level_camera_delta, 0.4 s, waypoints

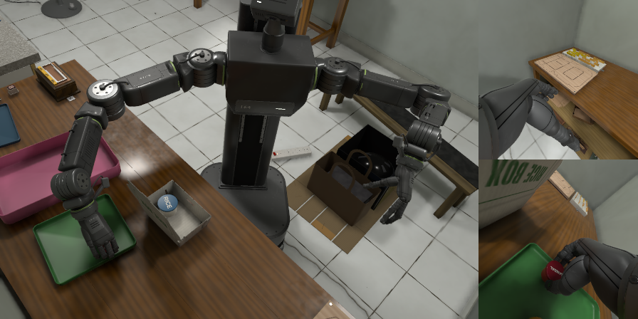R -267 959 488, 0 100 0, 64 0 -76, 35, tips 13 16 104, 18 63 105, 3 63 105, -10 57 102, -24 60 92. L 419 795 551, -68 73 -10, -31 -16 94, 81, tips 13 10 103, 18 -89 104, 3 -90 105, -11 -90 102, -24 -88 86. Base. Camera 994, 7 76 64, 100 -9 0

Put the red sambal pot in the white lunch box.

R498436521501498500485t501512498i499492499m500495499r500499500l500498500 L500500500500502500500 B500500500
